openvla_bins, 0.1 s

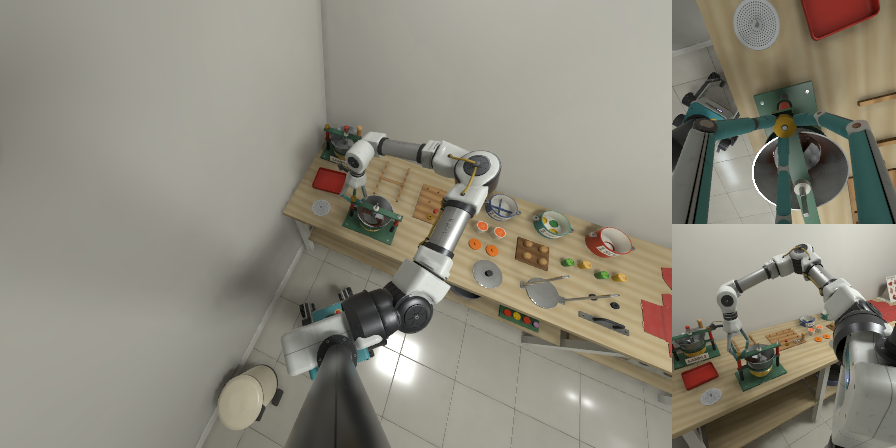R 82 -117 1036, 1 40 92, 93 -34 14, 22, tips 0 -17 198, 16 9 199, -14 7 198. Camera 1893, 0 -40 -92

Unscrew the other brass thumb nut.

129 128 128 127 110 87 30 128 128 128 128 128 128 128 128 128
